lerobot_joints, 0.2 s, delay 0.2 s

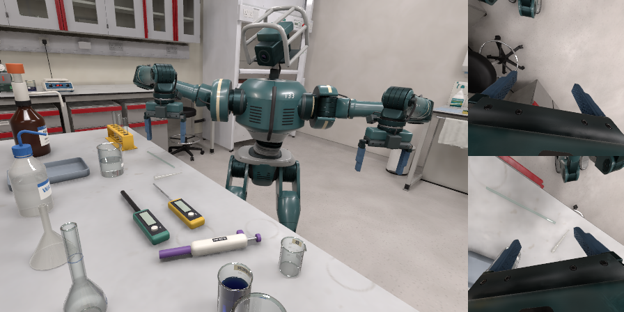R joints -7 104 23 122 -70 95 -143, 328 -363 108, 0 0 -100, 1 100 0, 106. L joints 102 69 -87 113 100 -101 45, 400 318 85, 0 0 -100, 0 100 0, 110. Torso joints 325. Camera 1151 -69 372, -93 -7 -35, -9 99 5
{"right_j1.pos": -7.4, "right_j2.pos": 103.8, "right_j3.pos": 23.4, "right_j4.pos": 122.4, "right_j5.pos": -70.0, "right_j6.pos": 95.5, "right_j7.pos": -142.5, "right_grip.pos": 96, "left_j1.pos": 102.4, "left_j2.pos": 68.8, "left_j3.pos": -87.4, "left_j4.pos": 112.5, "left_j5.pos": 99.8, "left_j6.pos": -101.4, "left_j7.pos": 44.9, "left_grip.pos": 100, "t1.pos": 325.0}

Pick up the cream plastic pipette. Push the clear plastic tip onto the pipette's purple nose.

{"right_j1.pos": -17.2, "right_j2.pos": 113.7, "right_j3.pos": 24.3, "right_j4.pos": 115.8, "right_j5.pos": -66.9, "right_j6.pos": 85.5, "right_j7.pos": -129.7, "right_grip.pos": 52, "left_j1.pos": 100.5, "left_j2.pos": 62.4, "left_j3.pos": -86.5, "left_j4.pos": 108.8, "left_j5.pos": 99.7, "left_j6.pos": -95.2, "left_j7.pos": 60.5, "left_grip.pos": 79, "t1.pos": 325.0}
